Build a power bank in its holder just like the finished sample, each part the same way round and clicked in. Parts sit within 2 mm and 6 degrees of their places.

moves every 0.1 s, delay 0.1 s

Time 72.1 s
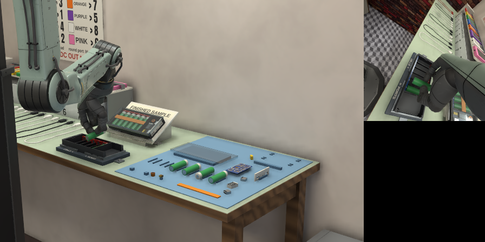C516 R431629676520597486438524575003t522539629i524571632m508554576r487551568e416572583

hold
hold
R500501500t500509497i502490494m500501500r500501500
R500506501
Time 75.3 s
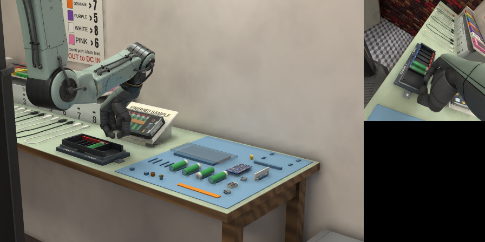C516 R451629667510598482433520571006t522538629i524574631m508552587r487548578e420572589

R559500473503499500500
R559500474503499500500r500500501
R559501474503499499500
R556501475502499499500
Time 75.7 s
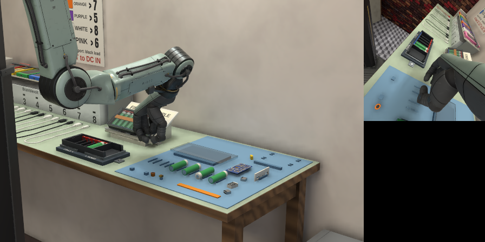C516 R476629656509599489431514571005t522539629i524574631m508552589r487548580e427571591

R548502479502500499500
R537504483501500500500
R522507490
R511509496
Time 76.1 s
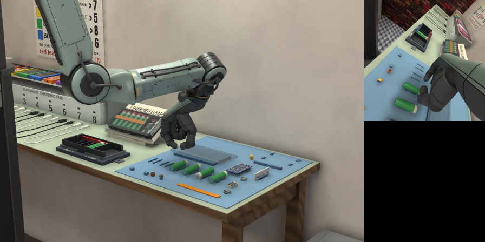C516 R495631647508599492431511572005t522539629i524574631m508552589r487548580e438569594

R504507499
R501502499500500499500
hold
hold
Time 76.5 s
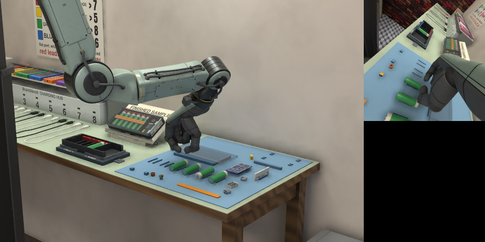C516 R497633647509599492431512572005t522539629i524574631m508552589r487548580e440568594

R495509496t500498500i500502499
R491517493
R492517494
R495513496
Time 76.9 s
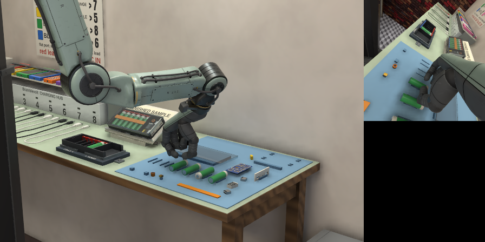C516 R495638645509599492431512572008t522537629i524576630m508552589r487548580e438569593

R498511498
R500508500
hold
hold
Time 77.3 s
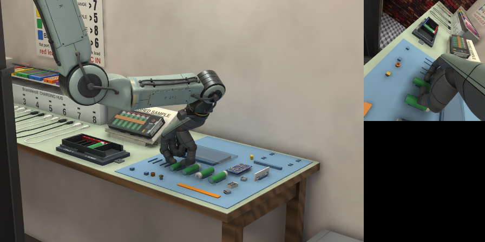C516 R494642644509599492431512572008t522537629i524576630m508552589r487548580e437569592

hold
hold
Rt500502500i500499500
Rt500505500i500496500
hold
